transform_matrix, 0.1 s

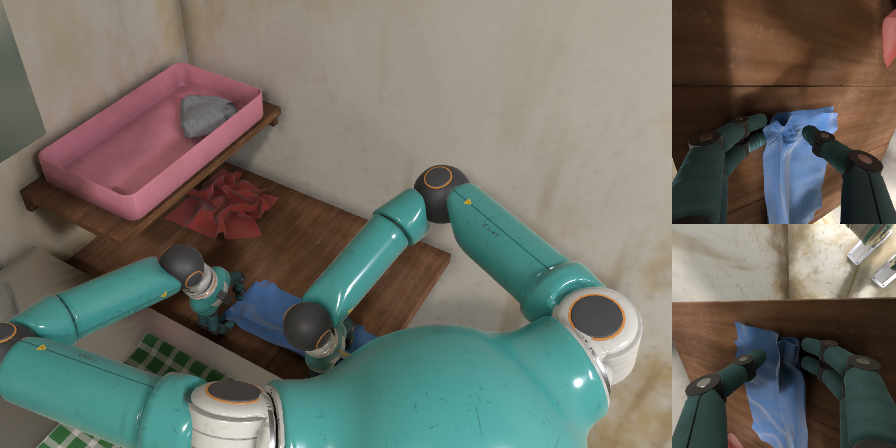R 327 21 848, 32 -32 -89, -61 65 -45, 38, tips 0 -28 145, 12 27 147, -12 27 146. L 494 187 847, 31 -31 -90, 61 -66 44, 39, tips 0 29 145, 12 -27 147, -12 -27 146. Base. Camera -356 243 1848, 70 -22 -68, -28 -96 2
right matrix: -0.722 -0.614 0.319 0.327 -0.692 0.645 -0.324 0.021 -0.007 -0.455 -0.890 0.848; gripper: 0.038; thumb: 0.000 -0.028 0.145; index: 0.012 0.027 0.147; middle: -0.012 0.027 0.146
left matrix: 0.732 0.609 0.307 0.494 0.682 -0.661 -0.315 0.187 0.011 0.439 -0.898 0.847; gripper: 0.039; thumb: 0.000 0.029 0.145; index: 0.012 -0.027 0.147; middle: -0.012 -0.027 0.146
base: 0.000 0.000 0.000

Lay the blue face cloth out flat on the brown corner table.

right matrix: -0.722 -0.614 0.319 0.329 -0.692 0.645 -0.324 0.020 -0.007 -0.455 -0.891 0.848; gripper: 0.040; thumb: 0.000 -0.029 0.145; index: 0.012 0.028 0.147; middle: -0.012 0.029 0.146
left matrix: 0.732 0.609 0.307 0.496 0.681 -0.661 -0.315 0.185 0.011 0.439 -0.898 0.847; gripper: 0.040; index: 0.012 -0.028 0.146; middle: -0.012 -0.029 0.147
